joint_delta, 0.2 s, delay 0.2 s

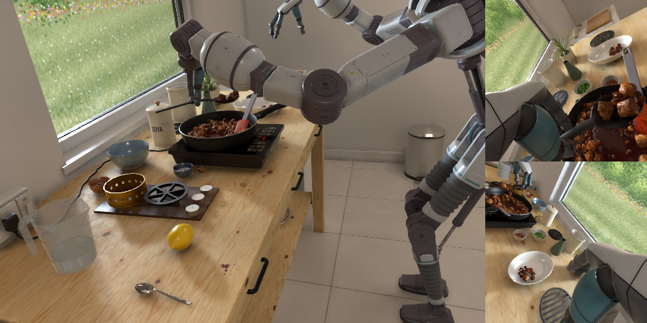R joints 73 57 -21 106 80 -92 -2, 682 -366 1214, 0 0 -100, 82 58 -1, 119, tips 21 -14 152, 30 130 154, 6 130 155. L joints 84 41 -37 72 81 -84 -43, 862 333 1102, 7 3 -100, -51 86 -1, 13, tips 21 -39 153, 29 -71 154, 6 -73 154. Torso joints 497. Base. Camera 260 1503 1461, 33 -84 -43, -94 -32 -10

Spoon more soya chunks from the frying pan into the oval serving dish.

R501500500500500500500500t500500500i500500500m500500500 L493507504516493512534487t503484495i501514495m500503500 B500500500
